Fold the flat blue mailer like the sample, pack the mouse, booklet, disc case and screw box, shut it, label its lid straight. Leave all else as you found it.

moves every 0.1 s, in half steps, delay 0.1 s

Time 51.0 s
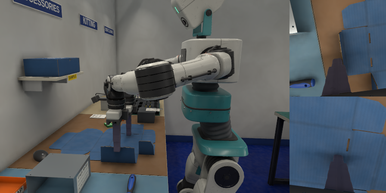C512 R479611508500600500508500600000e505526576 L474596434500600499508501600000e505517368

L496498461
L494492434
R500514500 L489488438
R500500500 L462492478
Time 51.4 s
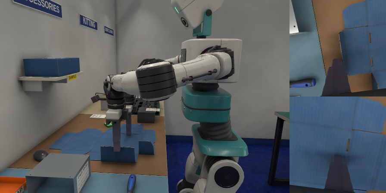C512 R479611508500600500508500600000e505526576 L473594428500600500508500600000e510516362

R496486500 L434502518
R467484502 L422506538e448498554
R438490504 L426508541
R425496505 L429518538
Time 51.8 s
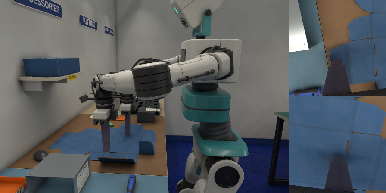C512 R476609508500600500508500600000e505525576 L461594431500600500508500600000e503516369

R423498506 L435536533
R423498506e486496469 L459560522
R429500503e485494465 L483574511
R456508502 L496562501
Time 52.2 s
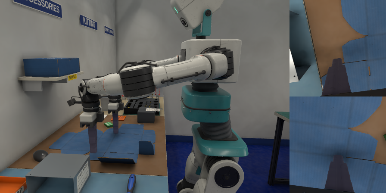C512 R459609510501600500508500600000e502525569 L448602438501600500508500600000e495520382

R485518501 L499538498
R498522501 L502518499
R500522500 L503510501
R500516500 L500506506
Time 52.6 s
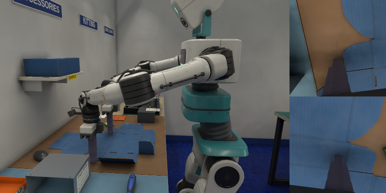C512 R453611510501600500508500600000e500526565 L448611438500600500508500600000e495525383

L499504513
L498502511
hold
hold
